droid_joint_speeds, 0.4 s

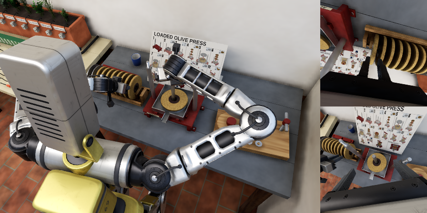R joints 124 56 -102 121 -91 70 48, 459 -170 341, 54 19 -82, 34 -94 0, 110. L joints 89 39 -100 115 45 -68 78, 511 100 167, 63 -11 -76, 17 99 0, 22. Torso joints 391. Base. Camera -142 -334 999, 55 22 -81, 25 -96 -9

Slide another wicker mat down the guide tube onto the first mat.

[-0.01, 0.00, 0.00, 0.00, -0.01, 0.00, 0.00, 0.00, -0.02, -0.02, 0.00, -0.04, -0.01, 0.02, -0.01, 0.80, 0.000, 0.000, 0.000, 0.000]
